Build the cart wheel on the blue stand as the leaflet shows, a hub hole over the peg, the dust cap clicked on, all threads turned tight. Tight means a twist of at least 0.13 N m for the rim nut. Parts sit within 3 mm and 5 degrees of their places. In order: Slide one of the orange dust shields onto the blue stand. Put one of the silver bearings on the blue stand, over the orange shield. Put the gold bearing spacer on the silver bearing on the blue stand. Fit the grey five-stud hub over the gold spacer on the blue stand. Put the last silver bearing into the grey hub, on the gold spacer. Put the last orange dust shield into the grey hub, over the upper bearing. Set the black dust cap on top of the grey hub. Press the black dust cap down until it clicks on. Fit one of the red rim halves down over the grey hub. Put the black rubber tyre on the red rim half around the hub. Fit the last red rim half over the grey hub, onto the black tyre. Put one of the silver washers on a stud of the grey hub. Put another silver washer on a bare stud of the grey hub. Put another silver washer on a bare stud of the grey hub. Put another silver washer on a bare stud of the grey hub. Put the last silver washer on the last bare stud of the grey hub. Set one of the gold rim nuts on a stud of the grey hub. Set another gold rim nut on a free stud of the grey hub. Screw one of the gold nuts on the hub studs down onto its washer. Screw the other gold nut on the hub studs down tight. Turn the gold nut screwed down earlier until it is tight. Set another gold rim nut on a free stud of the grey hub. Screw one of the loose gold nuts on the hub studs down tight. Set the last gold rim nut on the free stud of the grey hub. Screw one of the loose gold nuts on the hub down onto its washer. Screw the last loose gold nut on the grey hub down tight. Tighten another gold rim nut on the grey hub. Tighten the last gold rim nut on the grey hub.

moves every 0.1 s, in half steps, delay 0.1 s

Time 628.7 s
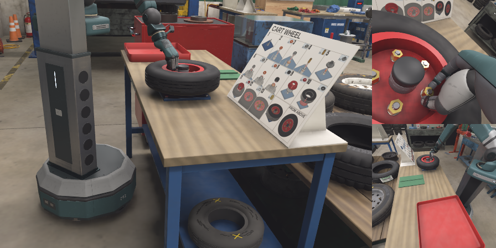C523 R487591603511598515552507415007t515531624i516560625m506544572e420473660

Ri501494499m500500497
Ri501494498m500500497
Rt500507498i501493498m500500497
hold
Rm500500497
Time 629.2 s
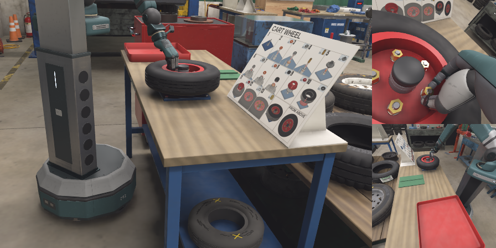C523 R487591603511598515552507415006t515531624i516561625m506544568e420473660

hold
hold
Rm500500497
hold
hold
Rt501508497i501492497m500500502
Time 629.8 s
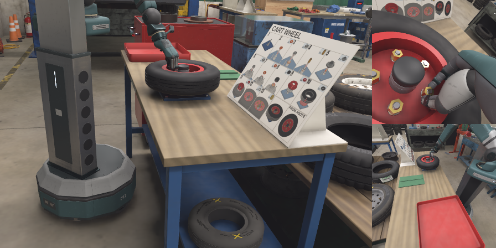C523 R487591603511598515552507415006t515531624i516561625m506544564e420473660

Rt500496500i500504500m500500504
Rt498495500i501505500m500500505
Rt494497500i506503500m500500504
Rt489501500i511499500m500500503
Rt487506500i512494500
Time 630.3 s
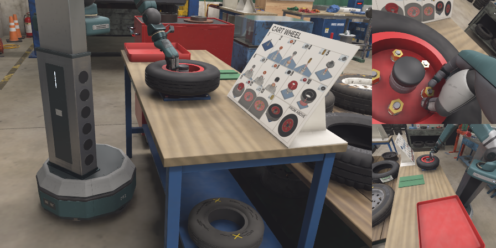C523 R487591603511598515552507415011t509528624i521564625m506544569e420473660

Rt491507500i508493500m500500502
Rt499510500i501491499
Rt508514498i495487496
Rt512515497i492484494m500500501
Rt513508499i494489496
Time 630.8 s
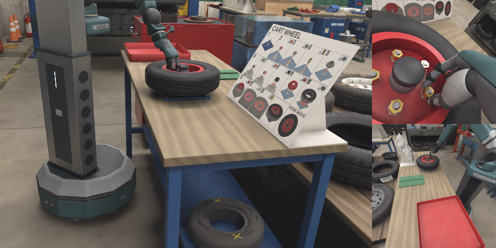C523 R487591603511598515552507415000t505538624i527554624m506544571e420473660

hold
Rt512508498i495490496
Rt513510497i495489495
Rt513511495i495488494
Rt513513495i496488494m500500501
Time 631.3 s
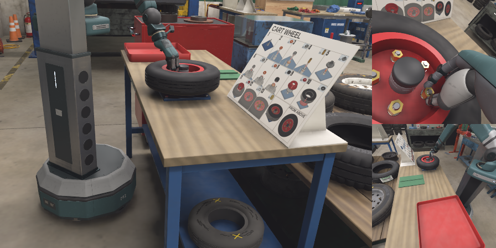C523 R487591603511598515552507415000t507535624i523556625m506544572e420473660

Rt513514494i496487494
Rt512516494
hold
Rt505498500i498503500
Rt504495500i498506501
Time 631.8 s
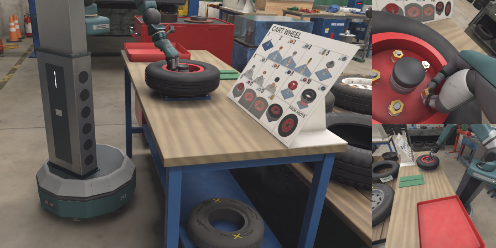C523 R487591603511598515552507415004t513532624i517559625m506544573e420473660

Rt503494500i498507500
Rt497496500i503504500
Rt490500500i508500500
Rt486505500i513496500
Rt487507500i511493500
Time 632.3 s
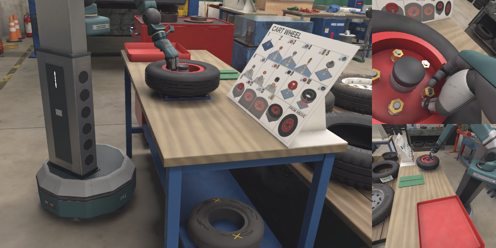C523 R487591603511598515552507415011t507528624i523563625m506544573e420473660

Rt495509500i505492499
Rt504512499i497488498
Rt511515497i492485495
Rt514510498
Ri495490496
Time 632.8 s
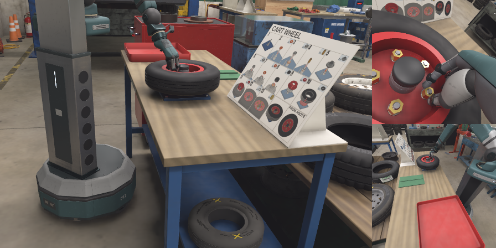C523 R487591603511598515552507415000t504538624i525555625m506544573e420473660

hold
Rt513510497i496489495
Rt513511496i495489494
Rt514512495i495488494
Ri495488494
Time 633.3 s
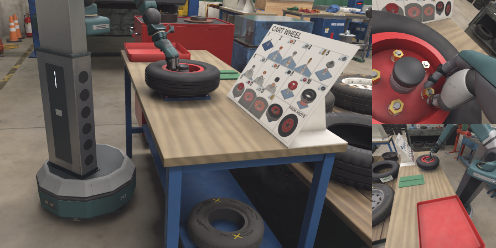C523 R487591603511598515552507415000t506536623i522556625m506544573e420473660

hold
Rt515514495
Rt511497501i497503501
Rt511494501i497506501
Rt511493501i497508501
